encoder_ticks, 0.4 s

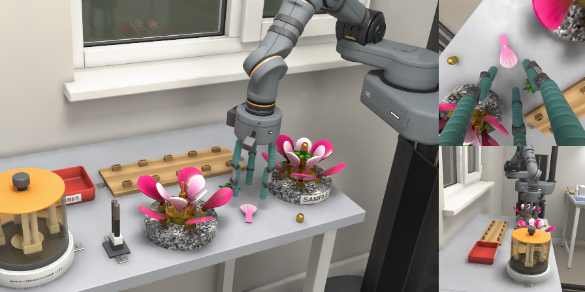R joints 51 -86 53 84 -14 49 101, 520 123 49, 1 0 -100, 98 20 1, 58. Torso joints 821. Base. Camera 950 1155 746, -28 -84 -47, -96 28 7
2631,1073,2654,3005,1893,2605,3194,58,821,0,0,2048

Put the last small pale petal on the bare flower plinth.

2630,1073,2662,3003,1897,2599,3195,58,821,0,0,2048
